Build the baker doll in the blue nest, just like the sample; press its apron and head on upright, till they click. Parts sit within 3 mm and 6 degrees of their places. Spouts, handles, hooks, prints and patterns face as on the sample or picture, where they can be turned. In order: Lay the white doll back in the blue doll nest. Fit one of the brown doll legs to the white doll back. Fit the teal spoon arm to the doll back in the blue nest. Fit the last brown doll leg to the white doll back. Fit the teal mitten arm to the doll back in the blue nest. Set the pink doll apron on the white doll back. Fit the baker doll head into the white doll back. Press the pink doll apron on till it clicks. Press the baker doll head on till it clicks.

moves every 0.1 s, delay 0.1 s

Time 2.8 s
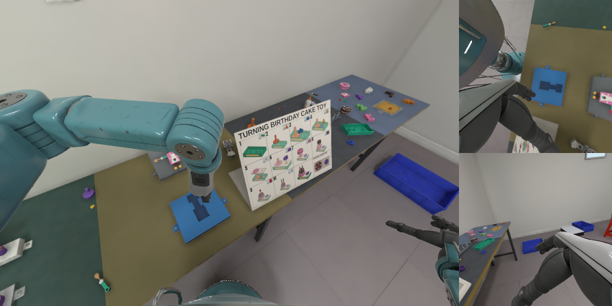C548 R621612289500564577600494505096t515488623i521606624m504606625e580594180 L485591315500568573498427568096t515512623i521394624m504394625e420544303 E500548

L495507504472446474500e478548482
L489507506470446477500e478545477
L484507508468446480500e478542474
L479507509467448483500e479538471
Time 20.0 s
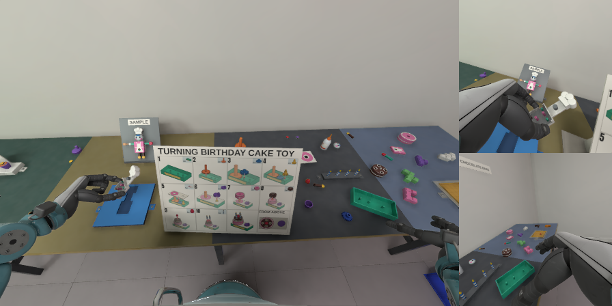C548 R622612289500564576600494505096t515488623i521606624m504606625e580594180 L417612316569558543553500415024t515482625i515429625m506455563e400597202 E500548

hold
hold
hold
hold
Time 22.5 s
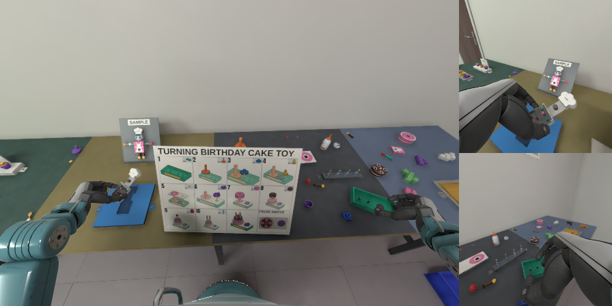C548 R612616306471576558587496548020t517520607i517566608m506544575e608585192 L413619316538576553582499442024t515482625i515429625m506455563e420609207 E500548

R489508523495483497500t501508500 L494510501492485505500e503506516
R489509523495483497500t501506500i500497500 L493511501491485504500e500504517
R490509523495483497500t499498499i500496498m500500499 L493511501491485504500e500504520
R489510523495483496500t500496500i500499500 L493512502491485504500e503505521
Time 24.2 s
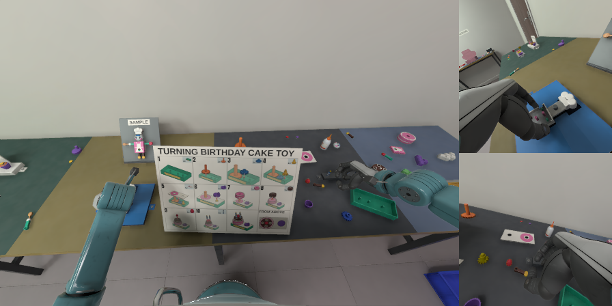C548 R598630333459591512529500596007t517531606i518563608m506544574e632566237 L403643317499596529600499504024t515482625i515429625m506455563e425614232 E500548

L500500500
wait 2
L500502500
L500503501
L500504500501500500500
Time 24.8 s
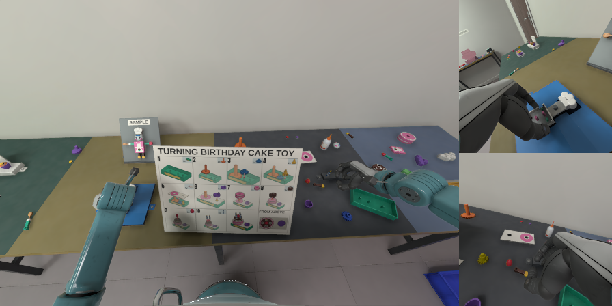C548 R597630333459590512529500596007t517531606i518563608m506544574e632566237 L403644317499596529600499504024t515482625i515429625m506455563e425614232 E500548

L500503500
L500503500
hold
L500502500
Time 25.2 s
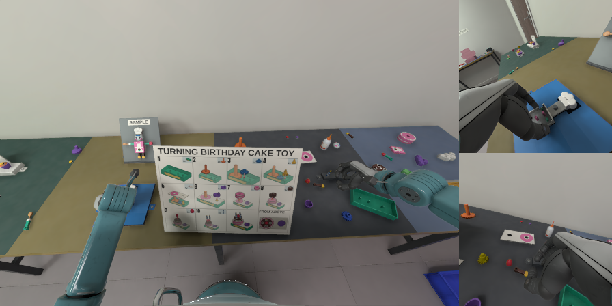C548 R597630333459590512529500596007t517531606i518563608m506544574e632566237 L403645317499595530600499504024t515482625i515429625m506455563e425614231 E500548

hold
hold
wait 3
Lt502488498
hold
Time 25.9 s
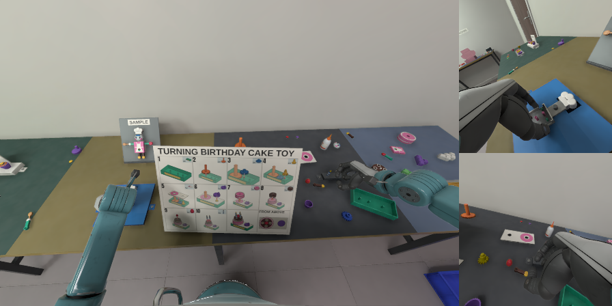C548 R597630333459590512529500596007t517531606i518563608m506544574e632566237 L403646317499595530600499504024t515482625i515429625m506455563e425614231 E500548

hold
Lt500494499i501506499
Lt499500500i500501500
Lt499501500i500499500
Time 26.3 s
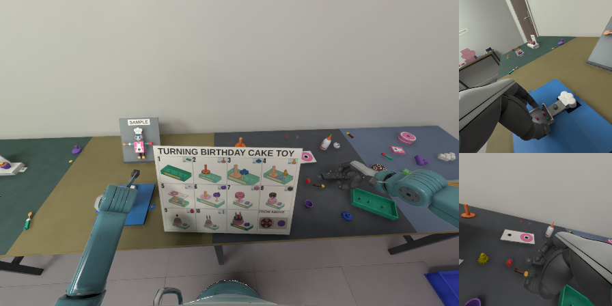C548 R597630333459590512529500596007t517531606i518563608m506544574e632566237 L403646317499595530600499504024t515481625i515429625m506455563e425614231 E500548

Lt500502500i500498500
Lt500502500i500498500
Lt500503500i500497500
Lt500505500i500493500m500501504
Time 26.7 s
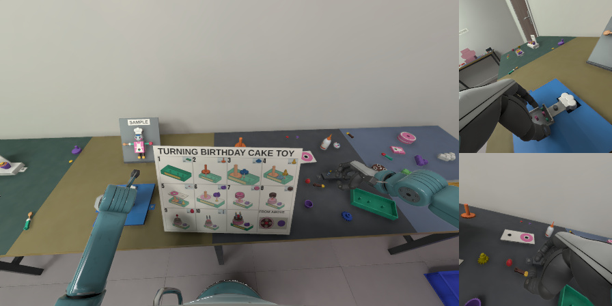C548 R597630333459590512529500596007t517531606i518563608m506544574e632566237 L403646317499595530600499504028t515484625i515427626m506455563e425614231 E500548

Lt500503500m500502507
Lm500501509
hold
Lt500499500m500499505
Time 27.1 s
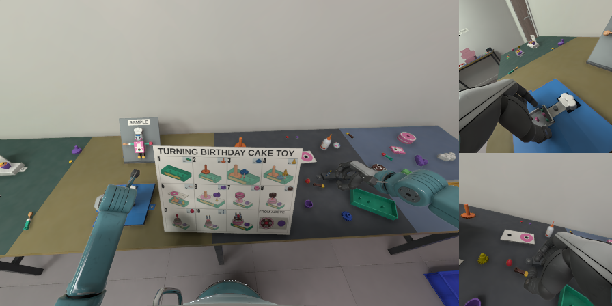C548 R597630333459590512529500596007t517531606i518563608m506544574e632566237 L403646317499595530600499504033t515487625i515420626m506457569e425614231 E500548

hold
hold
R499504503499498497500 L500491500500501500500
R497508505498496494500 L500483500502503500500
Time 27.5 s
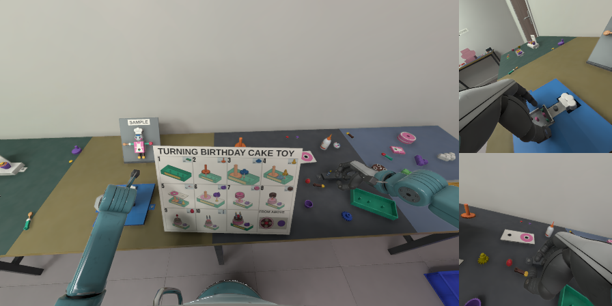C548 R597630333459590512529500596007t517531606i518563608m506544574e632566237 L403646317499595530600499504033t515487625i515420626m506456574e425614231 E500548

R495512508498494491500 L500482499505507500500
R494514510497493488500 L500486498509512499500
R493517512497492486500 L501487497511515499500
R493518512498491486500 L502486496511516499500e480491468
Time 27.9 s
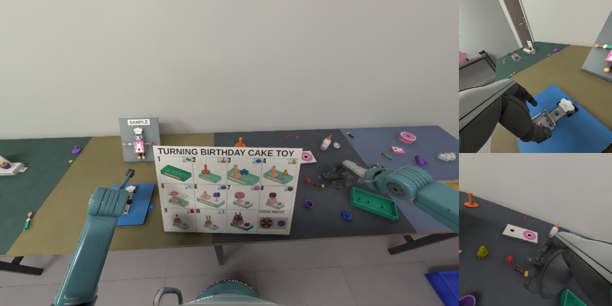C548 R596635336470595506521500598007t517531606i518563608m506544574e629572242 L404639317503593537600499494033t515487625i515420626m506456574e422613226 E500548

R494518510498491487500 L504487495511516498500e480488468
R495516507499492488500 L506488494511515497500e482486467
R497513504499494490500 L507490493511515496500
R498510502500496493500 L508492493511516496500
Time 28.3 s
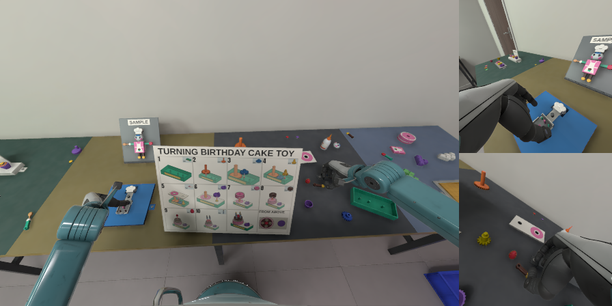C548 R594643340488599501508500600007t517531606i518563608m506544574e623579248 L406633315515586549596499471033t515487625i515420626m506456574e414609213 E500548

R499506501500498496500 L509493493511516496500
L509494492511516495500
L508494493510515494500
L507494494508513494500
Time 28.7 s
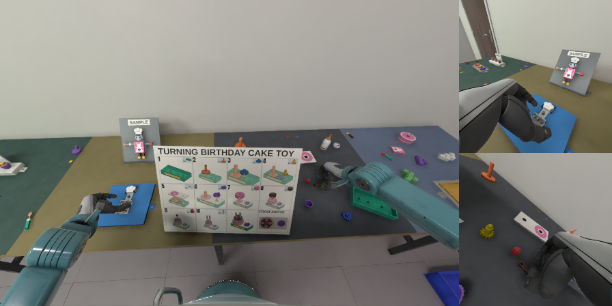C548 R594646341495600500504500600007t517531606i518563608m506544574e621581250 L410630312533576556586500450033t515487625i515420626m506456574e407601200 E500548

L505495496506510496500
L504496497505508497500
hold
hold
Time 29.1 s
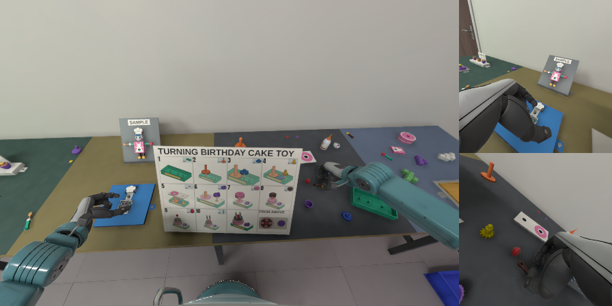C548 R594646341495600500505500600007t517531606i518563608m506544574e621581250 L413627310546568557577500437033t515487625i515420626m506456574e400593195 E500548

hold
R500507500 L500500500
R500513500
R500516500
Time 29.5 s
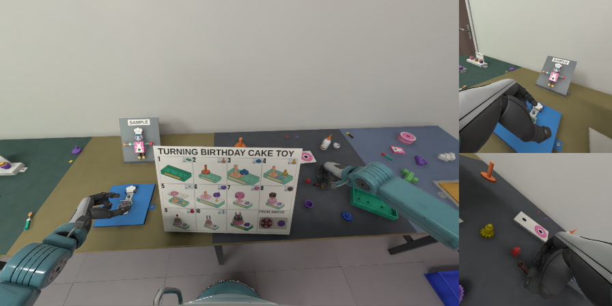C548 R594647341495600500505500600007t517531606i518563608m506544574e621582250 L413627310547567557577500436033t515487625i515420626m506456574e400593195 E500548

R500514500
R500512500
R500509500
hold
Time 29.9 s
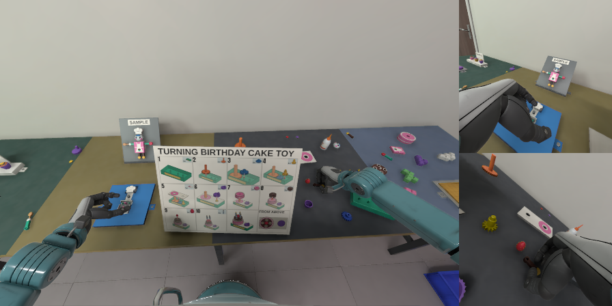C548 R594653341495600500505500600007t517531606i518563608m506544574e619584250 L413627310547567557577500436033t515487625i515420626m506456574e400593194 E500548

hold
hold
Rt500505500i500495500
hold
hold
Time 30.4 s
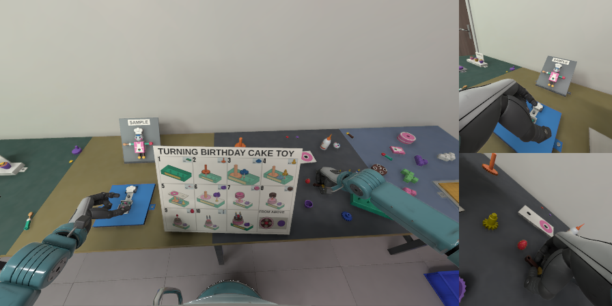C548 R594654341495600500505500600004t517533606i518561608m506543574e619585250 L413627310547567557577500436033t515487625i515420626m506456574e400593195 E500548

Ri500495500
Rt500501500
Rt500497500i501500500
Rt500499499i500500499m500500498
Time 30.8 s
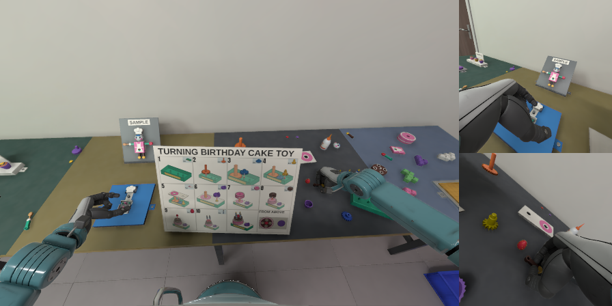C548 R594654341495600501505500600000t517535607i518557608m506543574e619585250 L413627310547567557577500436033t515487625i515420626m506456574e400593195 E500548

Rm500500497
Rt501501499i500498499m500500497
Ri500498500m500500497
hold
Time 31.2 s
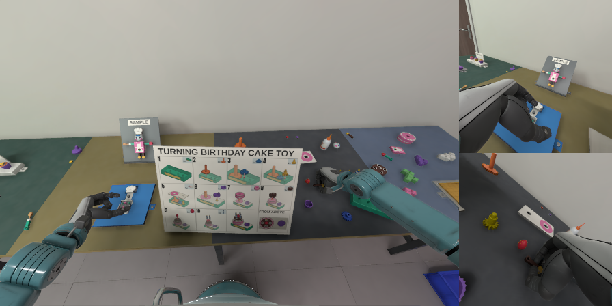C548 R594654341495600500505500600000t518535606i519556607m506544571e619585250 L413627310547567557577500436033t515487625i515420626m506456574e400593194 E500548

Rt500501500m500500498
hold
R500496500500501501500
R500487500500501503500t500502500
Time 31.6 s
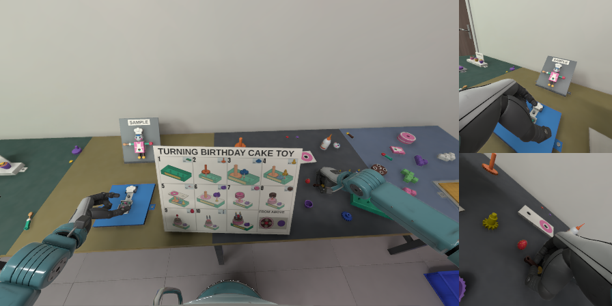C548 R594654341495600500505500600000t518535606i519556607m506544569e619585250 L413627310547567557577500436033t515487625i515420626m506456574e400593194 E500548

R501478499500503507500
R501474498501506511500i500498499
R501473496502508514500
R500471494502509516500
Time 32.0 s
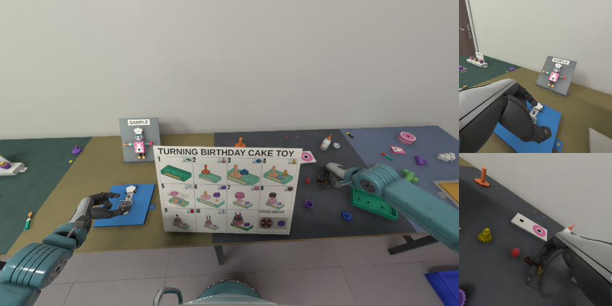C548 R594644340483599502511500599000t518535606i519556607m506544569e622581248 L413627310547567557577500436033t515487625i515420626m506456574e400593194 E500548

R498471490502509516500
R497473486503509516500
R496475483504509516500
R496477481505510517500e515473477
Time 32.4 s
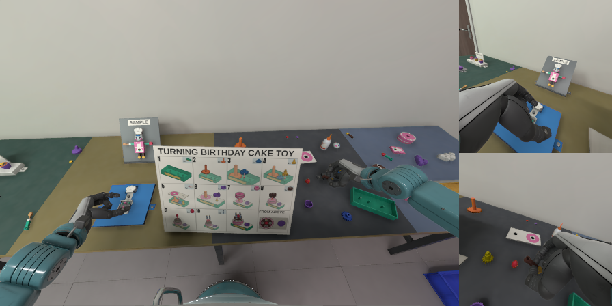C548 R592632336462592510525500597000t518535606i519556607m506544569e628574241 L413627310547567557577500436033t515487625i515420626m506456574e400593194 E500548

R494479479505509516500
R492481478505509515500
R491482477506509516500
R491483476506509516500
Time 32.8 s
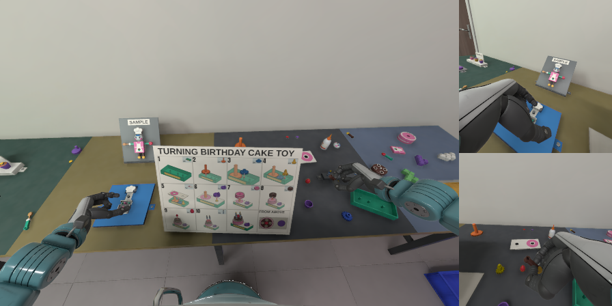C548 R589622327444580523538499593000t518535606i519556607m506544569e633563231 L413627310547567557577500436033t515487625i515420626m506456574e400593194 E500548

R492483476506508515500
R494483478507508513500
R496485482506508511500
R497488488505506509500
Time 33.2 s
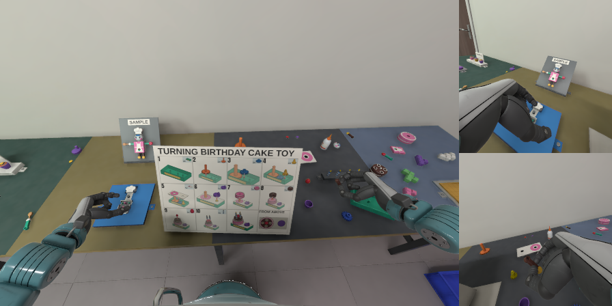C548 R585614318433564538549500587000t518535606i519556607m506544569e630567214 L413627310547567557577500436033t515487625i515420626m506456574e400593194 E500548

R498492493503504506500
R499496497
R500499499501500501500
hold
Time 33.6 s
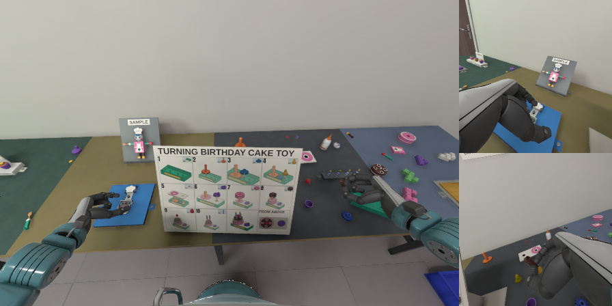C548 R584611316431558543553500585000t518535606i519556607m506544569e626571206 L413627310547567557577500436033t515487625i515420626m506456574e400593194 E500548

R500501500
hold
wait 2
B499505498
B498515493
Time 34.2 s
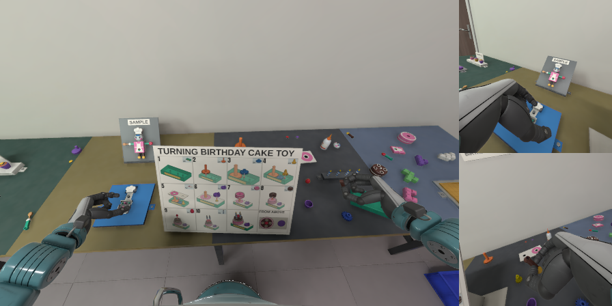C548 R584611316430557543553500585000t518535606i519556607m506544569e626571206 L413627310547567557577500436033t515487625i515420626m506456574e400593194 E500548

B496526488
B494536484
B493545480
B492553476
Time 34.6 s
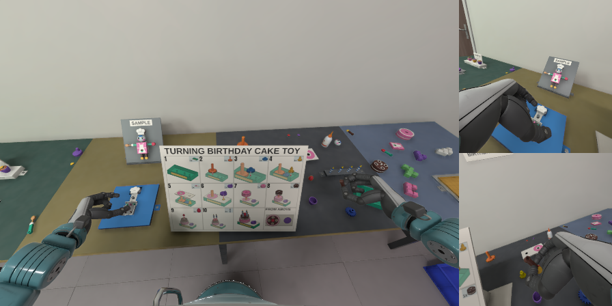C548 R584611316430557543553500585000t518535606i519556607m506544569e626571206 L413627310547567557577500436033t515487625i515420626m506456574e400593194 E500548

B491559473
B490563472
B490565471
B491565471
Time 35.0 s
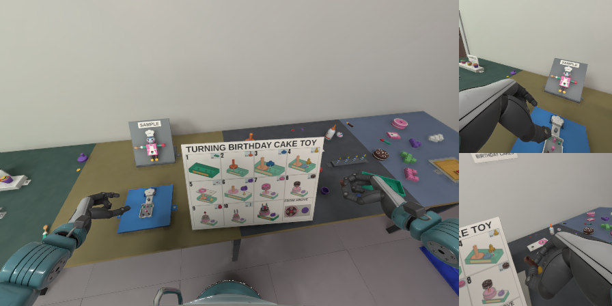C548 R584611316430557543553500585000t518535606i519556607m506544569e626571206 L413627310547567557577500436033t515487625i515420626m506456574e400593194 E500548

B491563471
B492558473
B492552476
B493545480
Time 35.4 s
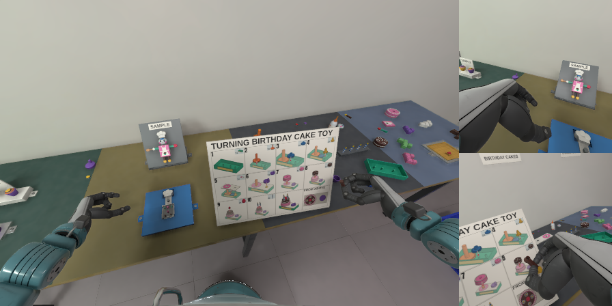C548 R585611316430557544553500585000t518535606i519556607m506544569e626571206 L413627310547567557577500436033t515487625i515420626m506456574e400593195 E500548

B494536484
B496526488
B498516493
B499507497
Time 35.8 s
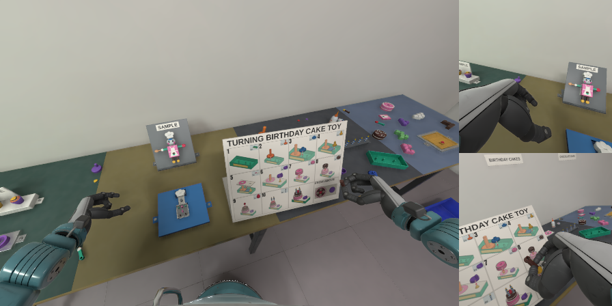C548 R585611316430557544553499585000t518535606i519556607m506544569e626571206 L413627310547567557577500436033t515487625i515420626m506456574e401593195 E500548

B497506496
B492515492
B488526487
B484537483
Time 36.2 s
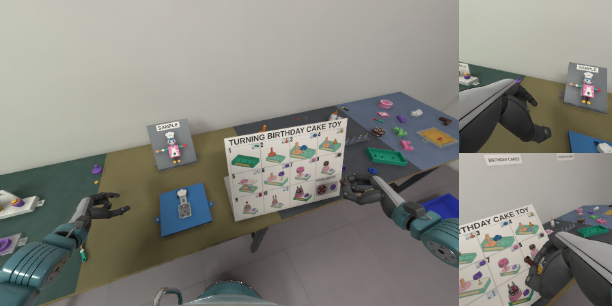C548 R584612316430557543553500585000t518535606i519556607m506544569e625571206 L413626310547567557577501436033t515487625i515420626m506456574e399593194 E500548

B480545479
B477551475
B476556472
B475559471
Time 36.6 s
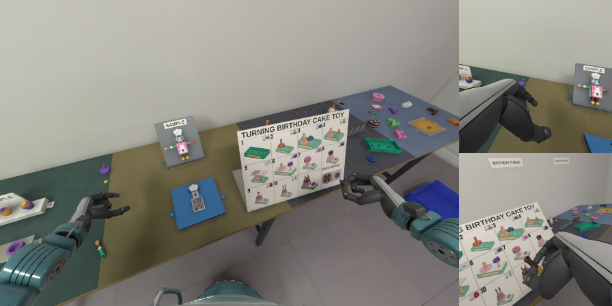C548 R584611316430557543553500585000t518535606i519556607m506544569e626571206 L413627310547567557577500436033t515487625i515420626m506456574e400593194 E500548

B474560471
B474560471
R500500500 B475558472
B477554473
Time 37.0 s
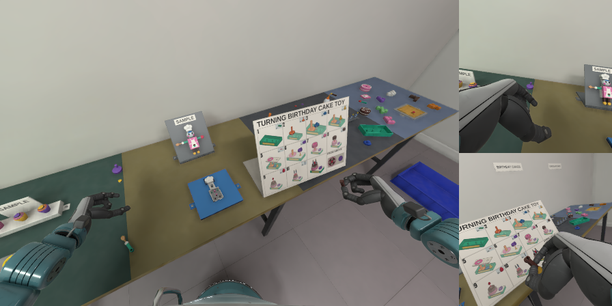C548 R584611316430557544553500585000t518535606i519556607m506544569e626571206 L413627310547567557577500436033t515487625i515420626m506456574e400593195 E500548

B479548476
B482540480
B486532484
B490523488
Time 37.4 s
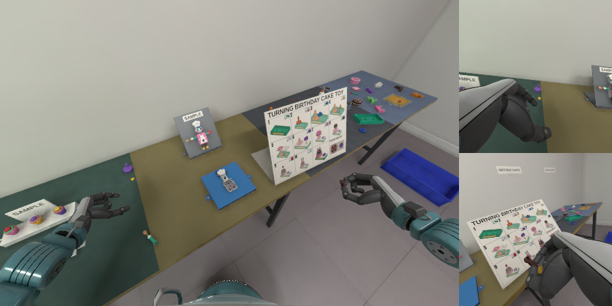C548 R585611316430557544553500585000t518535606i519556607m506544569e626571206 L413627310547567557577500436033t515487625i515420626m506456574e400593195 E500548

R501501501499500500500 B494513493
hold
hold
hold
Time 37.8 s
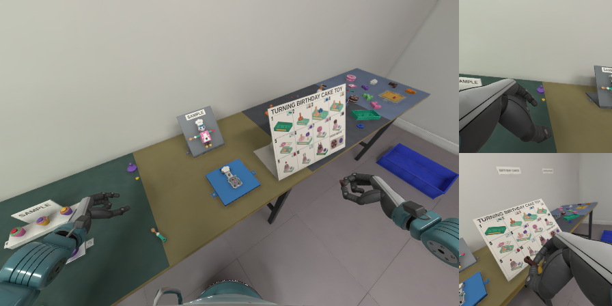C548 R585611316431557543553500585000t518535606i519556607m506544569e626571206 L413627310547567557577500436033t515487625i515420626m506456574e400593195 E500548

hold
hold
hold
hold
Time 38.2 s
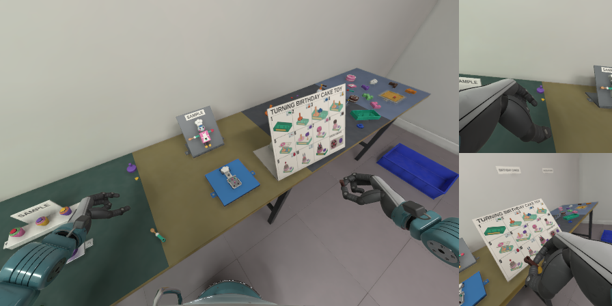C548 R584611316430557543553500585000t518535606i519556607m506544569e626571206 L413627310547567557577500436033t515487625i515420626m506456574e400593194 E500548

Li500499500
Lt500505501i500494501
Lt500513501i500485501
Lt500521499i500479499
Lt501520497i501481497
hold
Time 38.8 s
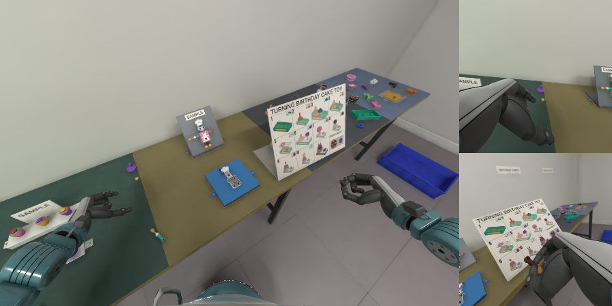C548 R584611316430557543553500585000t518535606i519556607m506544569e626571206 L413627310547567557577500436053t515499626i515405626m506456574e400593194 E500548

hold
hold
hold
R490504504498501497500 L502501499498503499500t500495502i500502501
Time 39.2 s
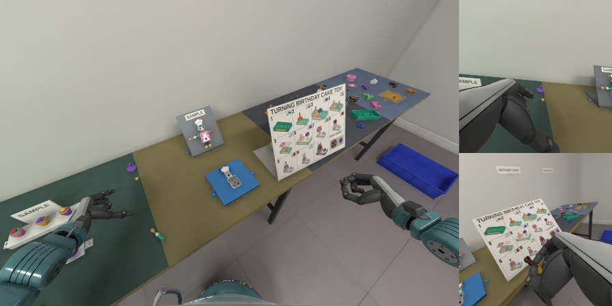C548 R584611316430557543553500585000t518535606i519556607m506544569e626571206 L413627310547567557577500436071t516511623i515394624m506456574e400593194 E500548

R479509510496503494500 L505502499495506497500t500486502i500507502
R469512518494505491500 L507503501493509496500t500484499i500511501
R464514524493506489500 L509503504492512495500t500487497i500512501
R460514530492507488500 L512502506492514496500t500491491i500512495
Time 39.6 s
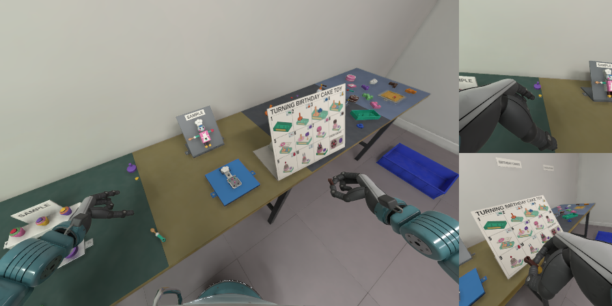C548 R577615320437565543556500583000t518535606i519556607m506544569e620583211 L415628310554569549572494431056t516500625i516401626m506456574e393588197 E500548

R457513532491507487500 L512503506491515496500t500489484i499512488
R455513531490507487500 L513503507491516497500t500491486i500512483
R454514529489508487500 L513503508491517498500t501489490i501510487
R452515526489508487500 L514503507492517499500t501489496i502510493
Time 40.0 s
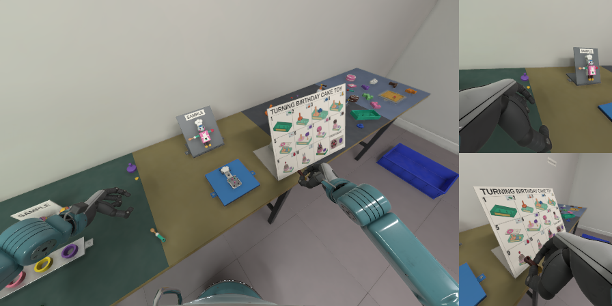C548 R560622332454580539564500577000t518535606i519556607m506544569e602603233 L421629312566570527554481418033t516486610i515419614m506456574e377577211 E500548

R450515522489507488500e442511553 L514503507493517500500t501490499i501510498
R448516516489507488500e443504546 L514503506494517502500t501491500i501511500
R448518509488507488500e441499538 L514503505495517502500i501505500
R448521501488507489500e441496529 L515504501497517502500t501496500i501505500
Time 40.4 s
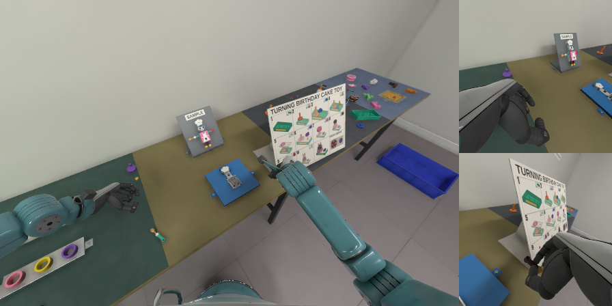C548 R540629341474592529572499569000t518535606i519556607m506544569e578609256 L427630314569572503533472410015t517474607i517431608m506456574e370566228 E500548

R450522495488508490500e444492522 L515504498498518503500t500498500i500501500
R456524491489507491500e454489519 L514504494499518503500t499504499i500503499
R464526489490506492500e468486519 L512504491501518503500t499503500i500502500
R477525490491505493500e481487517 L508504488503518503500t500499500i500501500
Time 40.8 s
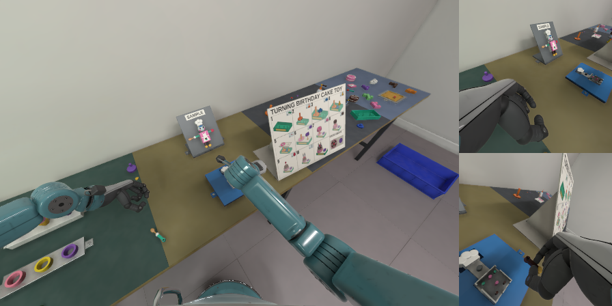C548 R519638340491599514579499561000t518535606i519556607m506544569e555606266 L433632312564575483510469405010t517471607i518435608m506456574e371569235 E500548

R489521494493504495500e489490513 L506503486504518503500t500498499i500501499
R496513497e495495506 L504503486505518503500t500499500i500501500
L503503485506517503500
L503503485507517502500t500498499i500502499m500500499
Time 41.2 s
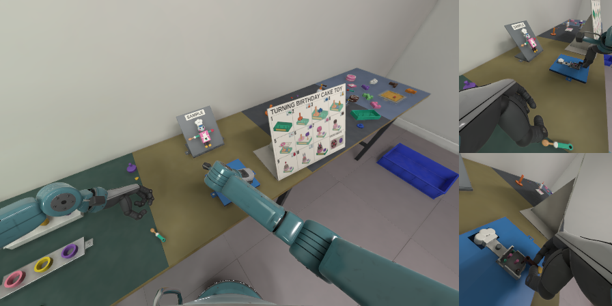C548 R513647336499600505583498556000t518535606i519556607m506544569e548602272 L435634306555579471486474404009t517471606i518437607m506456574e371570236 E500548

L503503485508516501500t500499500i500501500m500500501
L502503486509516500500t501497499i501502499m500500499
L502503486509515500500t501499501i500500501m500500501
L503503487509514499500
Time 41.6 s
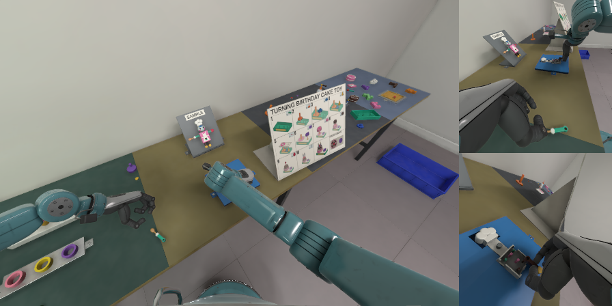C548 R513647336499600505582498557000t518535606i519556607m506544569e548602272 L436635300546583469464485408007t517470606i518438607m506456574e370568234 E500548

L504502489509512498500
L504502492508510498500
L504502494506507499500
L502501497503504499500
